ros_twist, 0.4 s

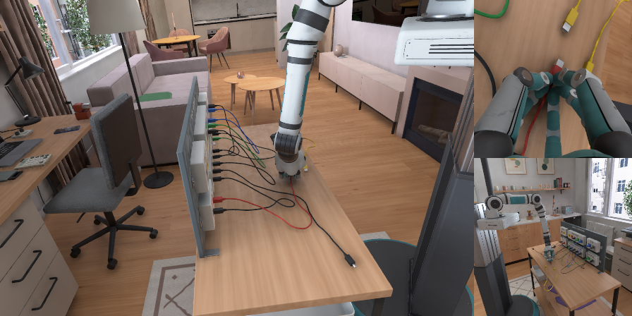R 448 151 830, 17 -59 -79, -98 -2 -19, 9, tips 0 -13 146, 11 -4 145, 7 9 145, -7 11 146, -13 -6 146. Base. Camera 146 1029 1410, 45 -75 -48, -88 -47 -9

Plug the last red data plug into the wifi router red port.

twist: {linear: {x: 0.001, y: 0.001, z: 0.062}, angular: {x: 0.00, y: 0.00, z: 0.00}}
gripper: {position: 0.000}
thumb: {thumb_x: 0.000, thumb_y: 0.000, thumb_z: 0.000}
index: {index_x: 0.000, index_y: 0.000, index_z: 0.000}
middle: {middle_x: 0.000, middle_y: 0.000, middle_z: 0.000}
ring: {ring_x: 0.000, ring_y: 0.000, ring_z: 0.000}
little: {little_x: 0.004, little_y: 0.000, little_z: -0.002}
cmd_vel: {linear: {x: 0.000, y: 0.000}, angular: {z: 0.000}}
